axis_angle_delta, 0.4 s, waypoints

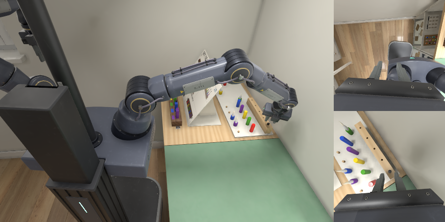R 252 -803 103, 38 -13 -92, -34 -94 -1, 28. L 235 234 423, 0 0 -100, 0 -100 0, 40. Base. Camera -495 -352 806, 74 8 -67, 9 -100 -2

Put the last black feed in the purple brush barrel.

right position: 1.1 -0.5 -2.5; rotation: -0.80 -0.39 -0.46 1.0
left position: 0.0 0.0 0.0
base: 0.0 0.0 0.0
